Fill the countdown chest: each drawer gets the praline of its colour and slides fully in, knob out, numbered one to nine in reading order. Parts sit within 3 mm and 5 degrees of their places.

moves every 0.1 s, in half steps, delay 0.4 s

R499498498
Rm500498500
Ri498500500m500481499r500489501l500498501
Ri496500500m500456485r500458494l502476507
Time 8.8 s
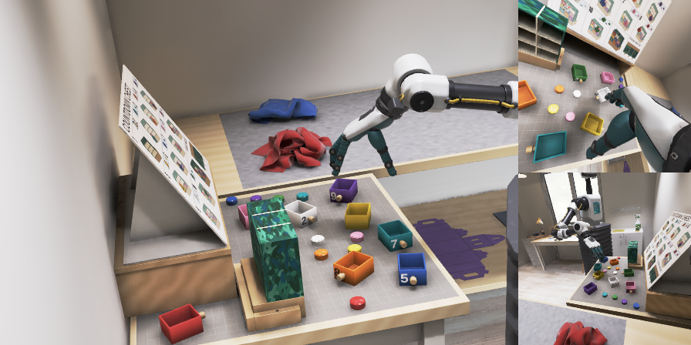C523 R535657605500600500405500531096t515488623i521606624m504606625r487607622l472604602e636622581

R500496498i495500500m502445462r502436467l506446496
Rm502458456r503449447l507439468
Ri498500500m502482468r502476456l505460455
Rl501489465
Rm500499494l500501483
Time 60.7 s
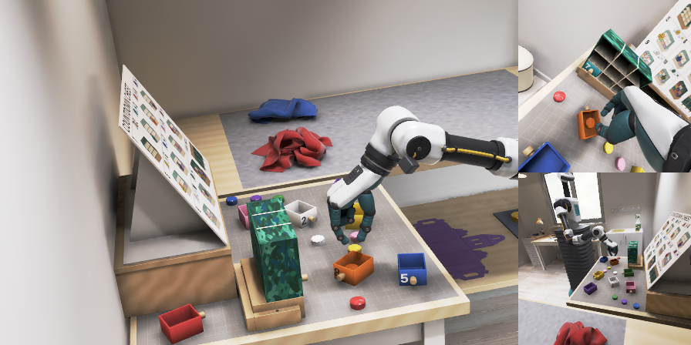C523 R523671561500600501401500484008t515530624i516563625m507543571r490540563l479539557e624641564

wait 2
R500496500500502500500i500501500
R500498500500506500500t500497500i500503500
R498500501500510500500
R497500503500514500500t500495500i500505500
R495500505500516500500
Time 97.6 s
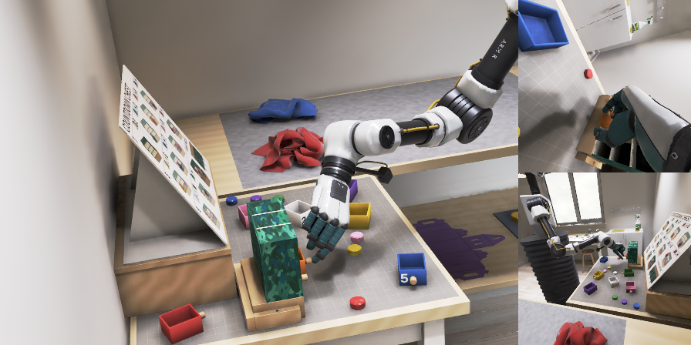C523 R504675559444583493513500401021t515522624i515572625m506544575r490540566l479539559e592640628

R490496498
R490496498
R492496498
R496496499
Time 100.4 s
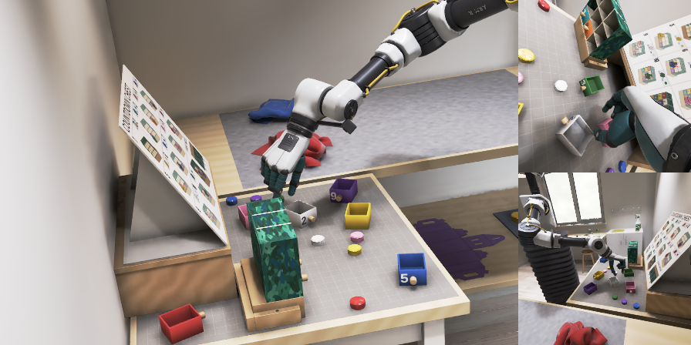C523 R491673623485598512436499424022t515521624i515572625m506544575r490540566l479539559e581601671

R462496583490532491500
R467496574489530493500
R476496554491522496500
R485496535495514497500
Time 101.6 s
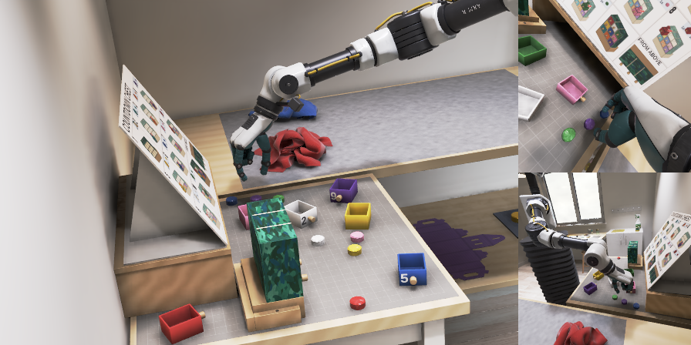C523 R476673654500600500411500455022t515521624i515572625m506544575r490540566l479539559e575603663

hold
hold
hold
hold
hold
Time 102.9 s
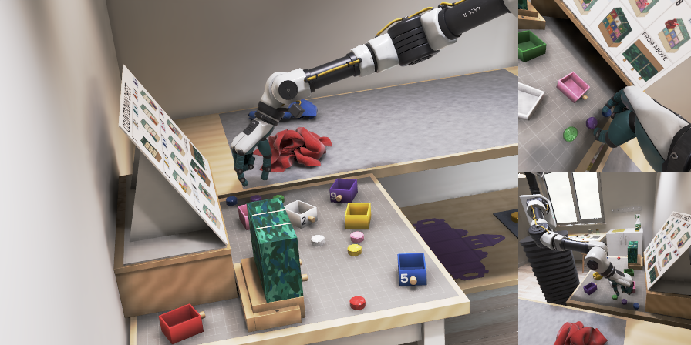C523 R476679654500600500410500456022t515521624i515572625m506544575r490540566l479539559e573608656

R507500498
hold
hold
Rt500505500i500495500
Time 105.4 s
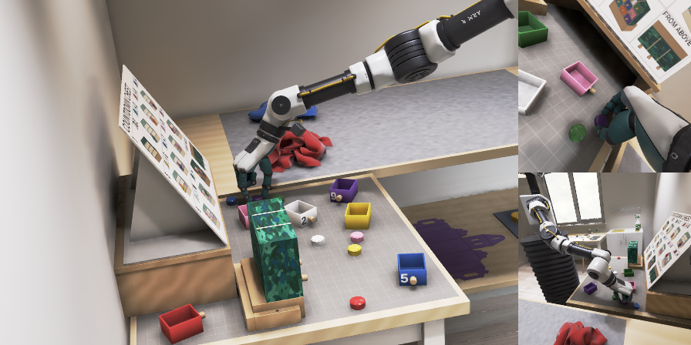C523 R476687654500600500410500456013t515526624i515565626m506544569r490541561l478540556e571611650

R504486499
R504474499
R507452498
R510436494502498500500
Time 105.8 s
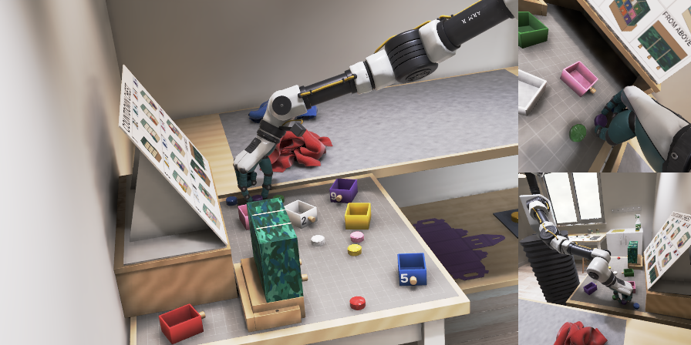C523 R476687654500600500410500456013t515526624i515565626m506544569r490541561l478540556e571611650

R516432479500492500500
R522440460500484502500
R534460438500474500500
R542478424500466500500
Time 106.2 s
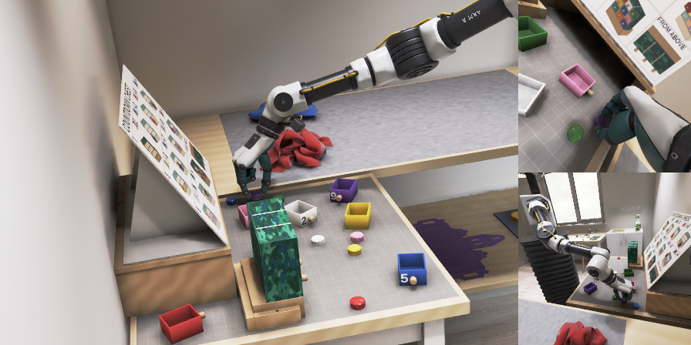C523 R476682654500600500410500456013t515526624i515565626m506544569r490541561l478540556e574608658

R546490417498464500500
R546492415500462500500
R543492418500462500500
R539492425500466500500
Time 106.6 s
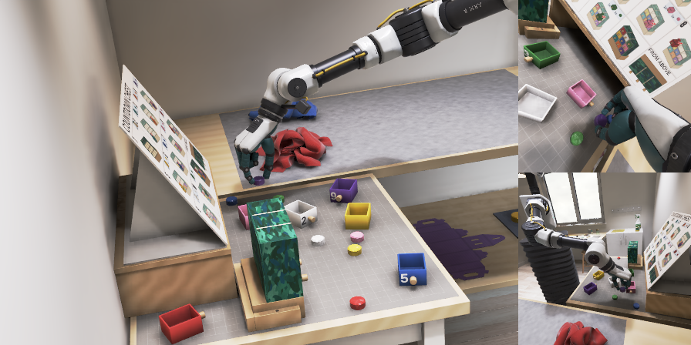C523 R481672645499600501417500444013t515526624i515565626m506544569r490541561l478540556e577599668

R531492442499474498500
R522494460499484498500
R511496480498492500500
R506496493
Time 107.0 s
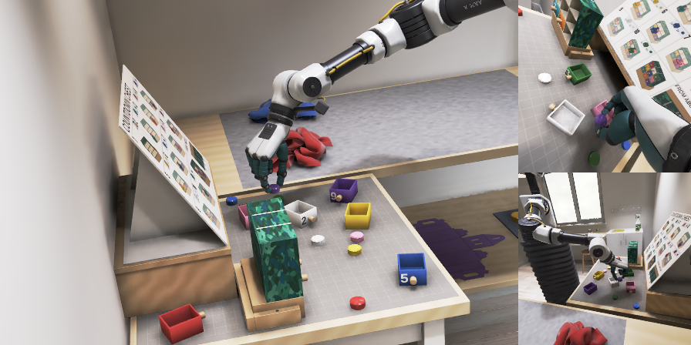C523 R489671628499600501435500424013t515526624i515565626m506544569r490541561l478540556e578598669

R502496499
hold
hold
hold
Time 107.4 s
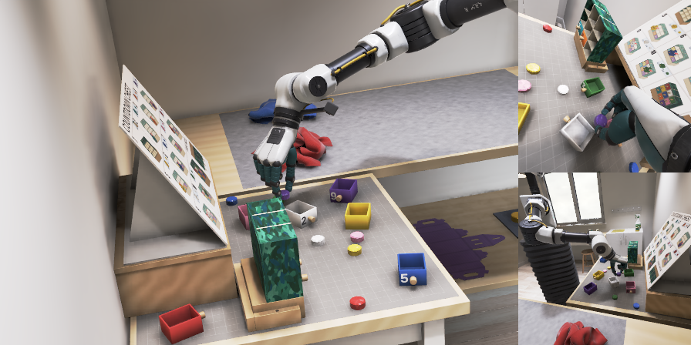C523 R493671621500600500443500418013t515526624i515565626m506544569r490541561l478540556e578600668

hold
R500498500
hold
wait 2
B501502496
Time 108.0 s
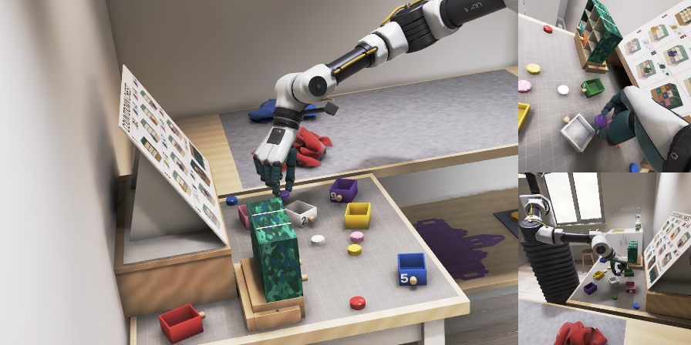C523 R492671621500600500443500418013t515526624i515565626m506544569r490541561l478540556e578600668

B504509485
B509519469
R505494495502500500500 B514529453
B518537440
B520542432
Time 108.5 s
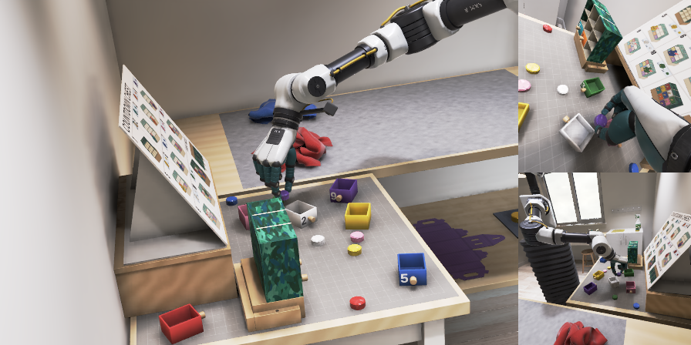C523 R493671623500600499441499419013t515526624i515565626m506544569r490541561l478540556e580600668

B521543429
B521542430
B520539435
B516533446
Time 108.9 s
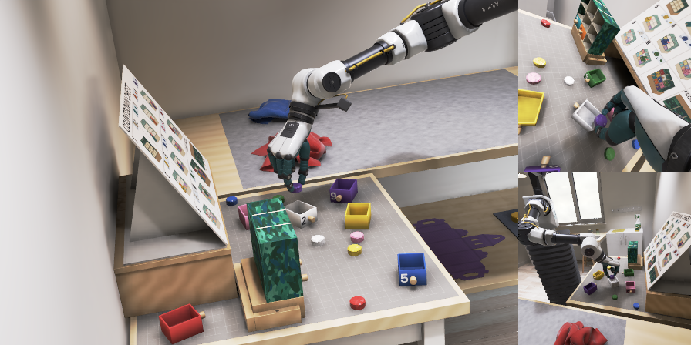C523 R504671633500600500431500427013t515526624i515565626m506544569r490541561l478540556e599600665

B512525459
B507515475
hold
hold
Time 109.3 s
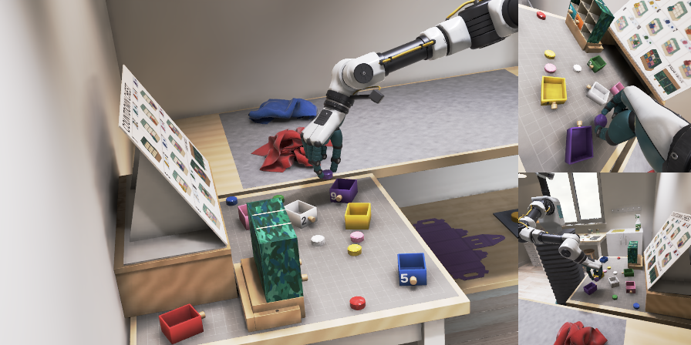C523 R522671645500600500418500442013t515526624i515565626m506544569r490541561l478540556e619601658

hold
hold
hold
hold
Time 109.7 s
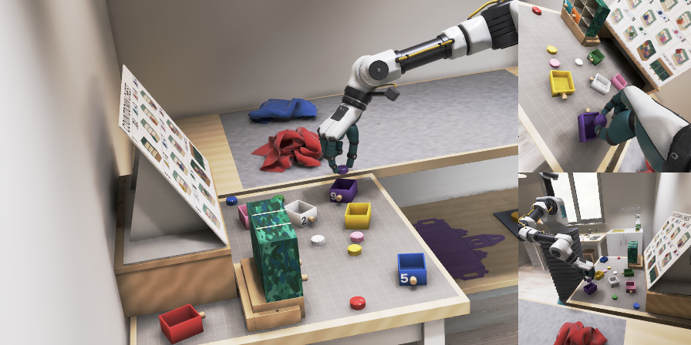C523 R527671648500600500415500447013t515526624i515565626m506544569r490541561l478540556e624601656

hold
hold
hold
hold
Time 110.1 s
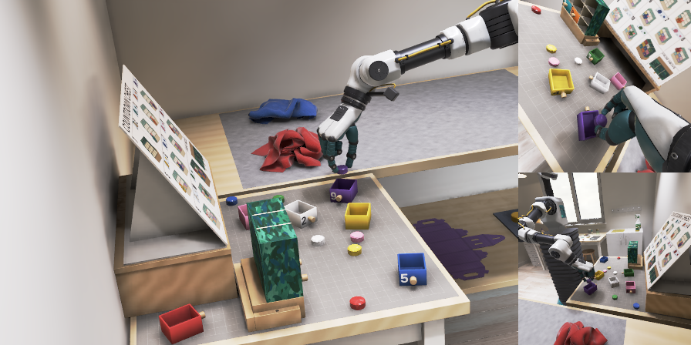C523 R527671648500600500415500447013t515526624i515565626m506544569r490541561l478540556e624600656

hold
hold
R504508499
R506524501500498500500
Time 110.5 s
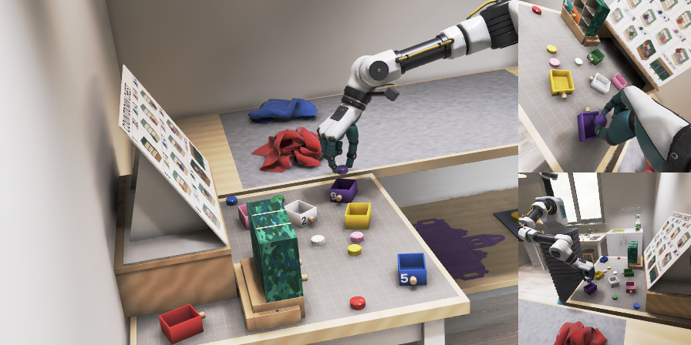C523 R527671648500600500415500447013t515526624i515565626m506544569r490541561l478540556e624601656

R505538503
R501540502
R502534500
R503522497
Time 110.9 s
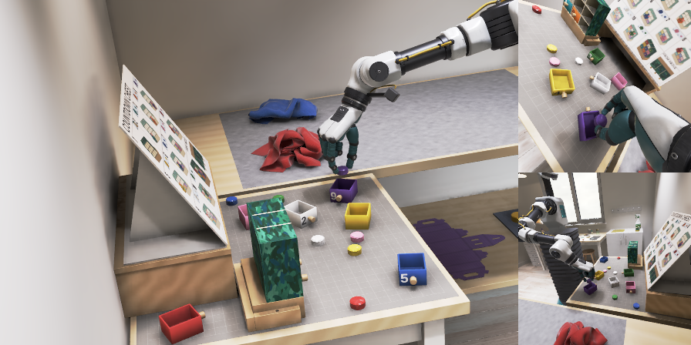C523 R528674648500600500415500447013t515526624i515565626m506544569r490541561l478540556e624603655

R503512497
R502506499t500504499i501497499m500500499
Rt500501500i500499500
R500498498t500499500i500501500m500500501
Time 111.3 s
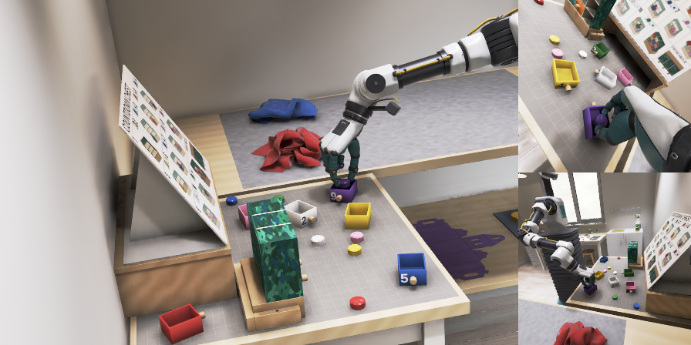C523 R528682649500600500416500446013t515526624i515565626m506544569r490541561l478540556e623610651

Rt500497500i500503500m500500501
Rt500497500
hold
Rt500499500i499502500r500500501l500500501
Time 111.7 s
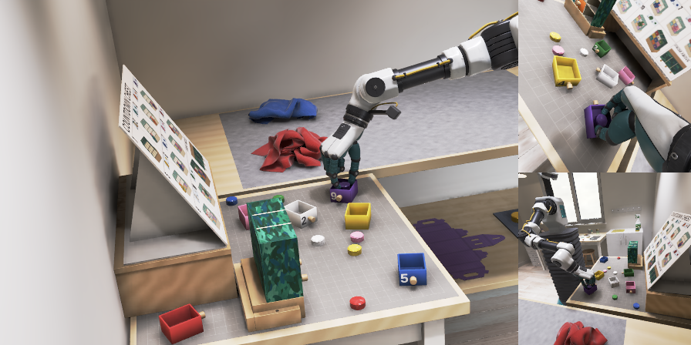C523 R528683649500600500416500447014t515526624i515566626m506544569r490541561l478540556e623611650

Rt500501500m500500501
Ri500501500
Rm500500502r500500501l500499501
Rm500500502r500500502l500500501
hold
Rt500502500i500497500m500500503r500500503l501499502
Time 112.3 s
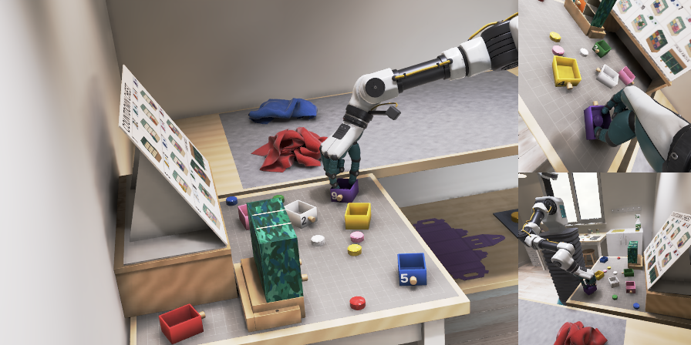C523 R528683649500600500415500447018t515524624i515570626m506544572r490541563l478540557e623611650

Rt500504499i500495499m500499500r499500500l501499500
Rt500502500i500497500m500500502r500500502l501499502
Rt500504499i500496499m500500499r500500499l500500499
Rt500501500i500499500m500500501r500500501l500500501
Rt500499500i500501500m500500501l500500501
Rt500498501
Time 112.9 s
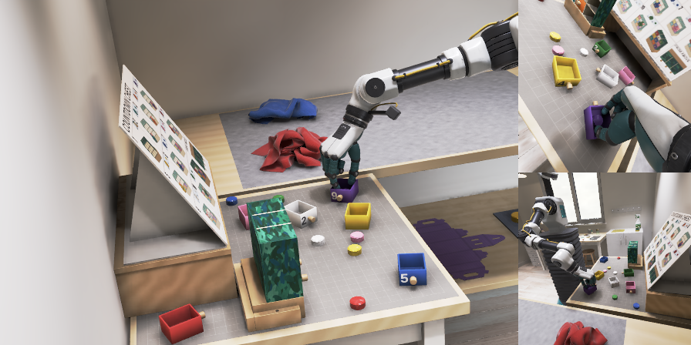C523 R528683649500600500416500447011t515528624i515565625m507544573r490541565l479539558e623611650

Rr500500501
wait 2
R502488499
R502480499
R500474500500502500500
R498472500500504500500
R495478497500506500500
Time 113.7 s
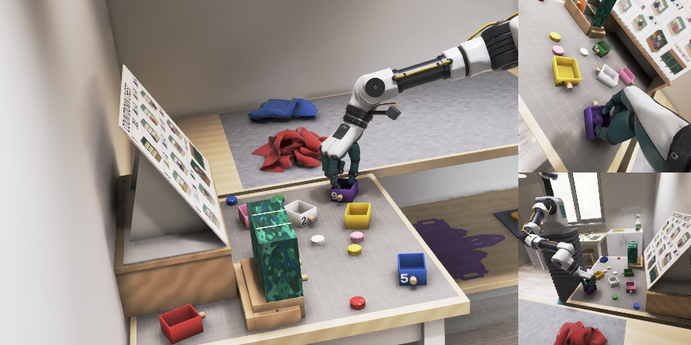C523 R528682649500600500415500447014t515527625i515567625m507544574r490540566l478539560e623611650

R493486496500508500500t500497500i500503500
R493494496500508500500
R491494496500508500500t500495500i500505500
R491496496500508500500
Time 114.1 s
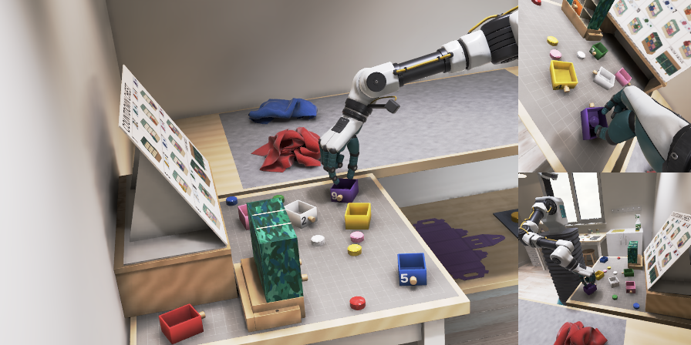C523 R527678649500600500414500448014t515527625i515567625m507544574r490540566l478539560e624607652

R493498496500508500500t500495500i499505500
R493498496500508500500t500496500
R493496496500508500500t500495500i500505500
R493496496500508500500t500496500i500504500
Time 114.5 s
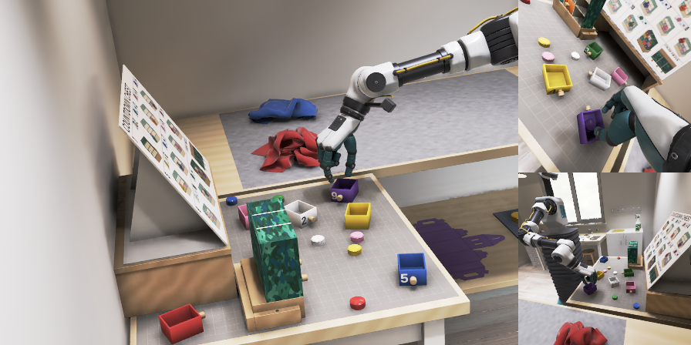C523 R525677648500600500411500454021t515522625i516572625m507544574r490540566l478539560e623609651

R493498496500508500500t500495500i500505500
R491498496502508500500t500495500i500504500
R491496496502508500500t500495500i500505500
R491496496500508500500t500495500i500504500
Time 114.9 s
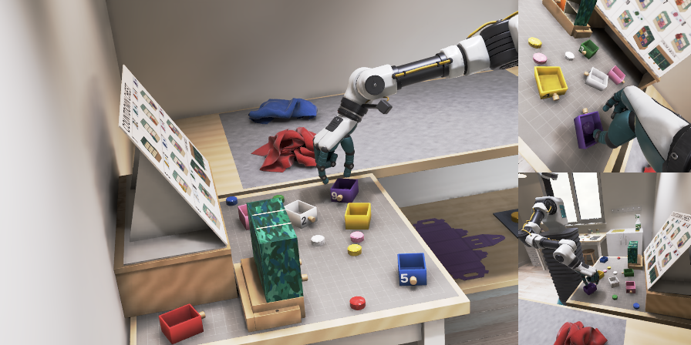C523 R523677648500600499409500459028t515517624i515577625m507544574r490540566l478539560e622611650

R493496496500508500500t500495500i500505500
R493498496500508500500t500496500i500504500
R491496496500508500500t500495500i500505500
R491496496500508500500t500496500i500504500
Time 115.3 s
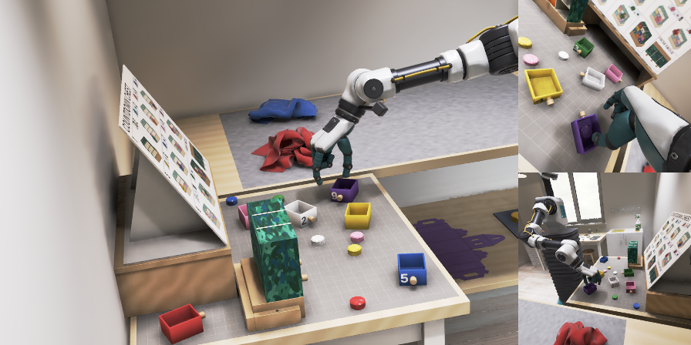C523 R521677648500600500407500464037t515511625i515583625m507544574r490540566l478539560e621613648

R493496496502508500500t500495500i500505500
R493498496502508500500t500496500i500504500
R493496496500508500500t500494500i500506500
R492496498500508500500i500504500
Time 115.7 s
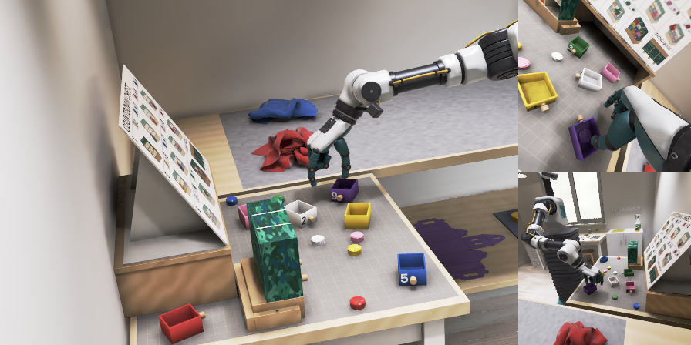C523 R519678647500600500405500469045t515506625i515588625m507544574r490540566l478539560e620615645

R493496496500508500500t500494500i500505500
R491498496500510500500
R491496496500510500500t500495500i500505500
R493496496502508500500
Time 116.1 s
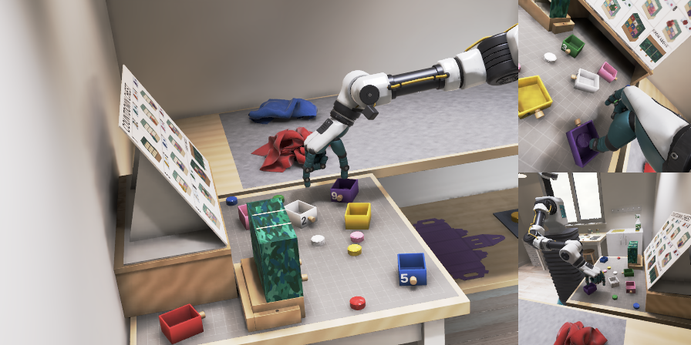C523 R517678647500600500403500476055t515499625i515595625m507544574r490540566l478539560e619617643

R493496496501508502500t500495499i500505499
R493498496500508502500
R492498498500506500500t501495499i501504499
R497496497500504500500
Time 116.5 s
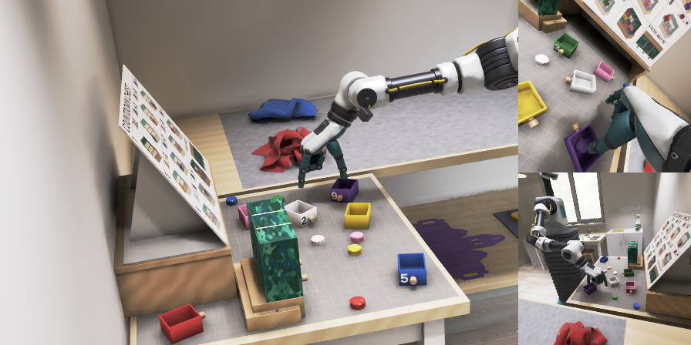C523 R515678647501600500402500481064t514493625i515601625m507544574r490540566l478539560e617619641

R497496497500504500500
R500496498
hold
hold
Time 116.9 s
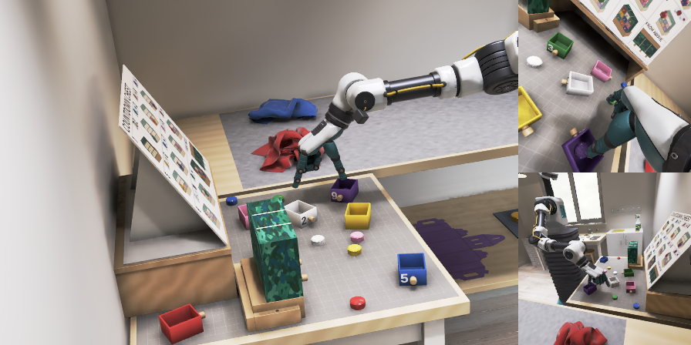C523 R513678646500600500401500485071t515488623i515605624m507544574r490540566l478539560e616620639

hold
hold
hold
hold
R502506499
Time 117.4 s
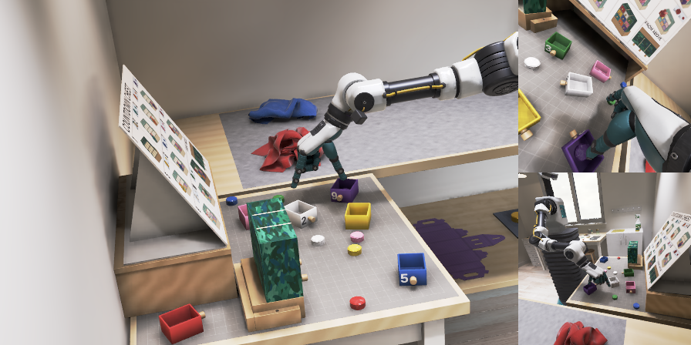C523 R513678646500600500401500487072t515488623i516605624m507544574r490540566l478539560e616620639

R504516499
R505526497
R502528499502500500500
R502524499
R502512499
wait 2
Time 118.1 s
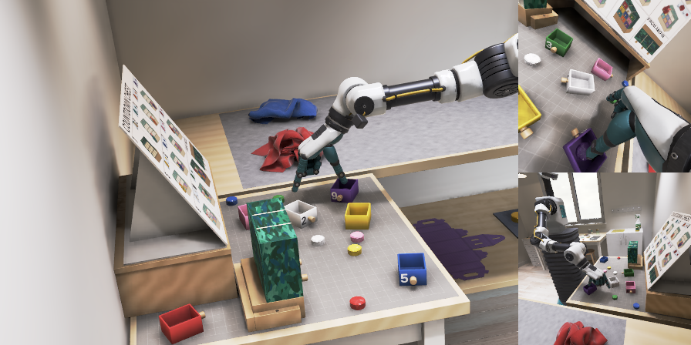C523 R513683646500600500401500486072t515488623i516605624m507544574r490540566l478539560e615623636

R502498499
R502498500
hold
R504498501
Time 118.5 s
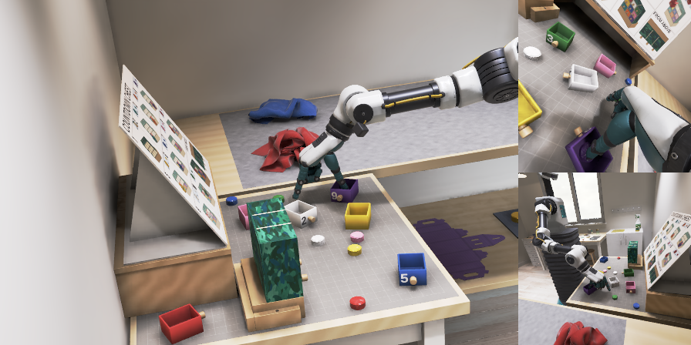C523 R513685646500600500401500486072t515488623i516605624m507544574r490540566l478539560e615623635

Rt499501500
R504496499
R502484499
R502472499
R500460498
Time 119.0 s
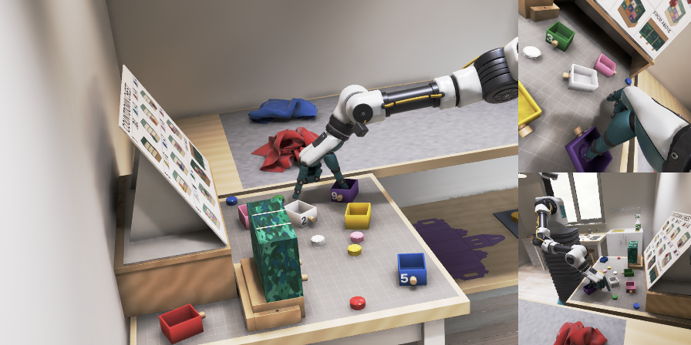C523 R513685647500600500401500487072t516488623i516605624m507544574r490540566l478539560e615623635

R502458499t500499500
R503470497
hold
hold
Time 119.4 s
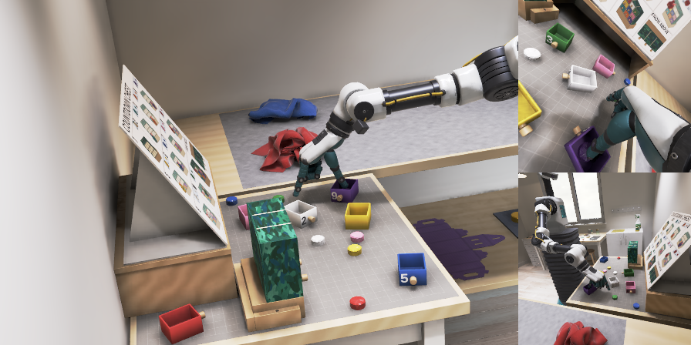C523 R514681647500600501401500487071t515488623i516605624m507544574r490540566l478539560e616622638

hold
hold
hold
hold
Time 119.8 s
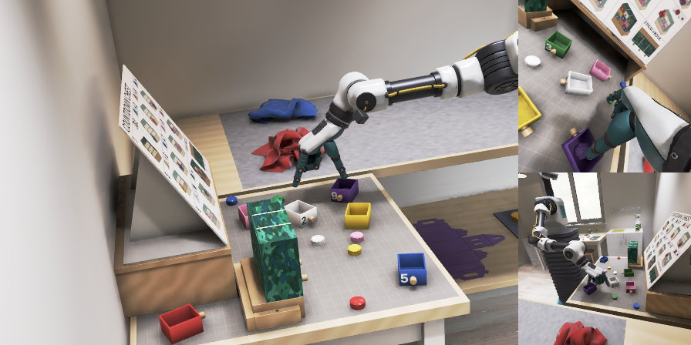C523 R514678647500600500401500486072t515487623i516605624m507544574r490540566l478539560e617620640

hold
R503496497502502500500t500501500
R505494497506506501500
R510494494512510501500t500505501i499495501m500500499r500500499l500500499
R514492493516514502500m499500500r500499500l501500500
R515492491518516501500t500506502i500497501
R517492492518516501500t500503501i500498501m500500501
R515492489518518501500t500507501i500494501m500500499r500501499l500500499
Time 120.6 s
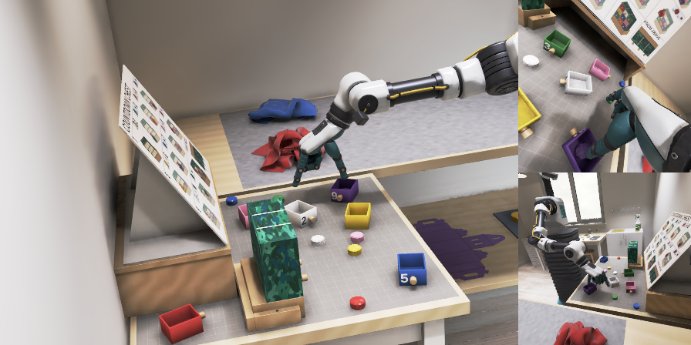C523 R515677646500600506400500492067t515490623i515602625m507544574r490540566l478539559e618621640

R515492491521518499500t500503500i500496500m501500500r500501500l499500500
R515492489521518499500t500503499i500498499l500500501
R515490489521518499500t500501500i500501500l501500500
R515492491521518497500t500504501i500496501m500500498r500500498l501501498
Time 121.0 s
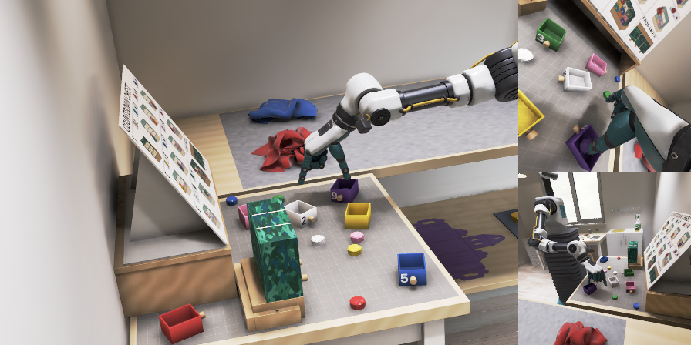C523 R517676646500599517400500502061t515495625i515598626m506544574r490540566l479539559e622625638

R513492491519516497500t500505500i500495500m499500500r500499500l501500500
R513494491520518495500t500502499i500498499l500500501
R513492491520518495500t500505499i500499499r500500501
R513492491520518495500t500503500i500496500m500500501
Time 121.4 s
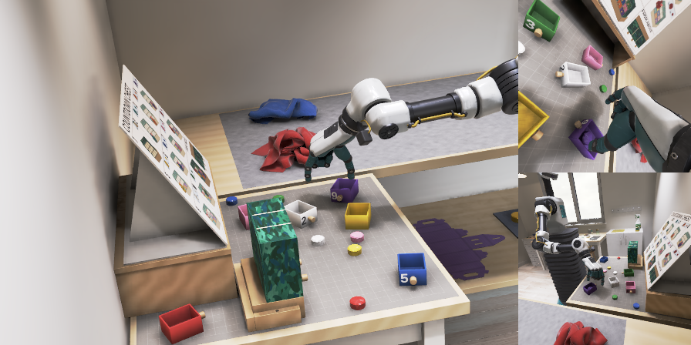C523 R520675645504595531401500515056t515499625i515596626m507544574r490541566l479539559e622631631

R515494491520516495500t500505500i500494500
R512494493518516494500t500504500i500495500
R510494492516516494500t500504500i500495500
R510494494514512495500l500500499
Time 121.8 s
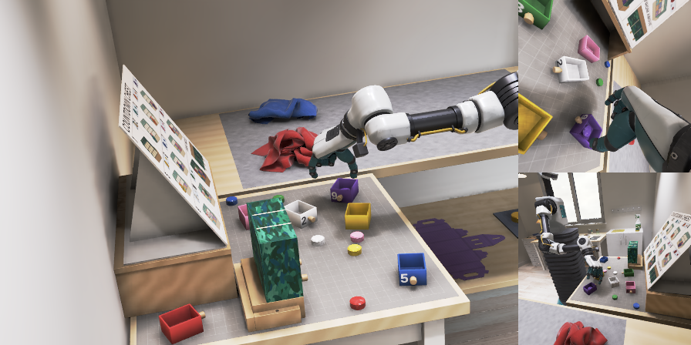C523 R523674643513589544404500529047t515505625i515590625m506543574r490540566l479539560e620636623

R507496496509508496500t500504500i500495500m500500497r500500498l500500498
Rt500501500i500498500m501500500r499500500l500500499
R502496499t500504500i500496500m500500498r500500498l500500499
Rt500499500i500502500m500500502r500500501l500500501
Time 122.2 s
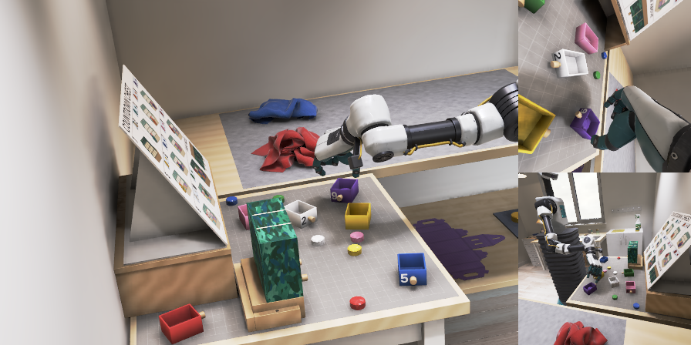C523 R525673642520584550407500537040t515509625i515584625m506543574r490540566l479539560e618638615

Ri500502500
hold
hold
hold
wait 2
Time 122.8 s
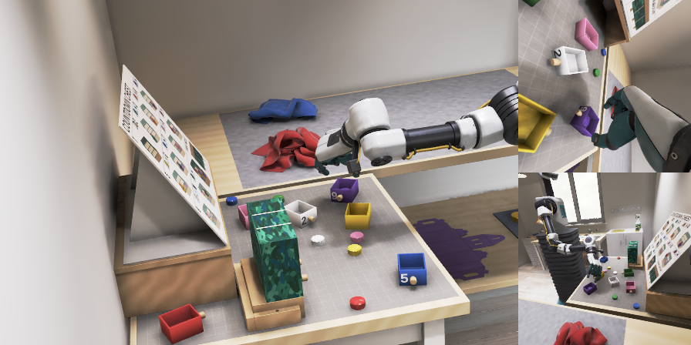C523 R526673642522583552408500539039t515510624i515584625m506543575r490540566l478539559e617639614

R500512498502500500500
R500530498
R500548498
R500550498
R500542498
R502524499
R502510499
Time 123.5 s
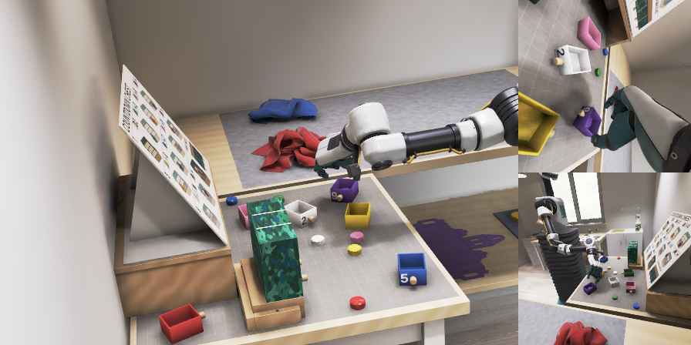C523 R525677643522582552408500539039t515510624i515584625m506543575r490540566l478539559e617639612

hold
hold
Rt500505500i500495500
hold
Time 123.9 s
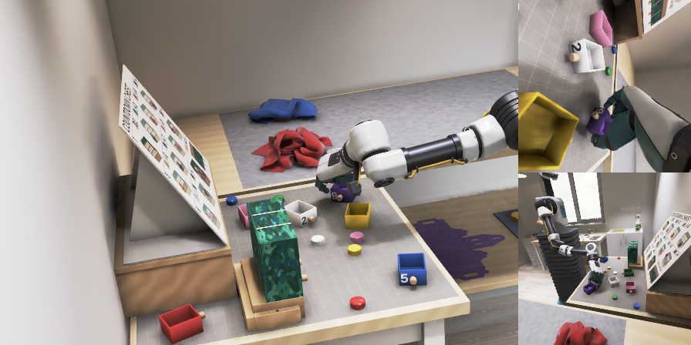C523 R525685642522582552408500539039t515510624i515584625m506543575r490540566l478539559e617640610

Ri500495500
Rt500504500i500495500
Ri500495500
Rt500499500i500499500
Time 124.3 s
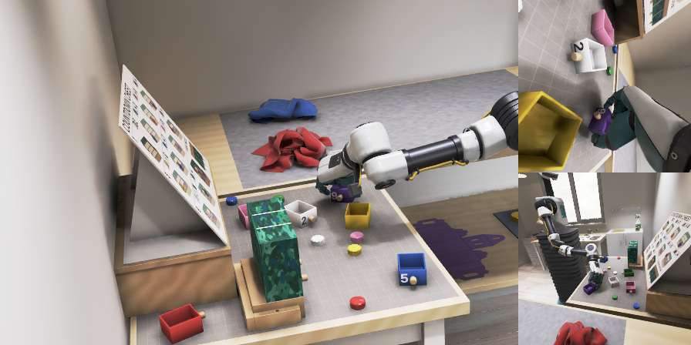C523 R525686642522582552408500539034t515513625i515580625m506543575r490540566l478539559e617640610

Rt501506499i501494499m500500499r500500499
Rt501513498i501488498m500500497r500500497l501500497
Rt501518497i501483497
Rm500500497r500500497
Rt501518497i502482497m500500497r500500497l501501498
Rm500500497l501501498
Rm500500497r500500497l500500498
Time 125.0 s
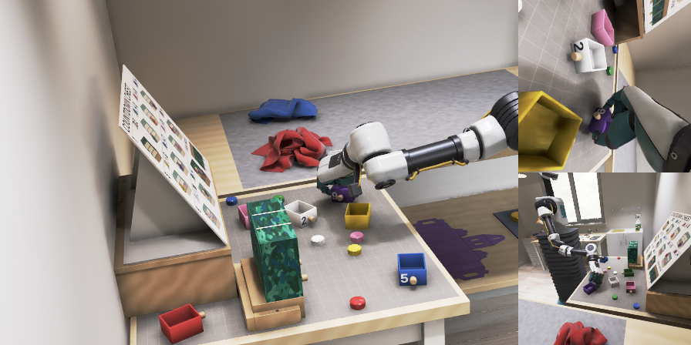C523 R525686642522582552408500539029t515516624i515576625m506544573r490540564l479539558e617640610

Rm500500497r500500497l500500498
R502490499
R502482499500498500500m500500497r500501498l500501498
R501466496
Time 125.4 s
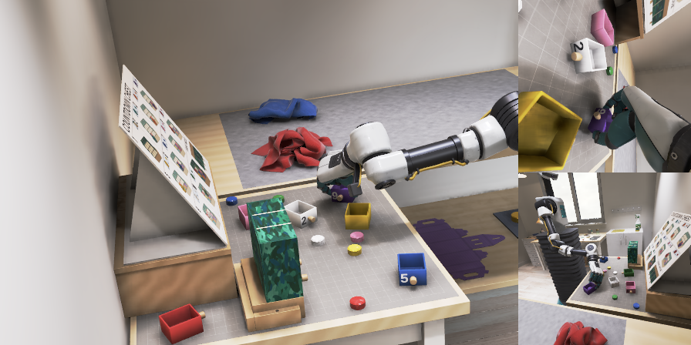C523 R525686643522582552408500539028t515516624i515575625m506544568r490540560l479540555e617640610

R501448494500496500500m500500497r500501498l500501498
R501438486500492500500
R502444476502482500500
R502462461502474500500m500501499r499501499l500501499
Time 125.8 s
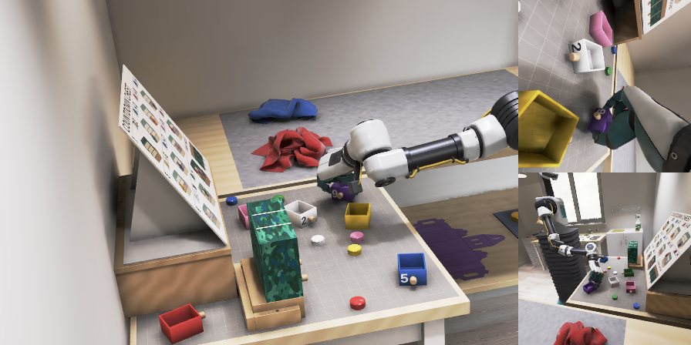C523 R525683642522582552407500538028t515516624i515575625m506544565r490541558l479541552e618640611

R502480453502466500500
R501492447500462498500
R499496446500460498500r500502500
R499494446502460500500
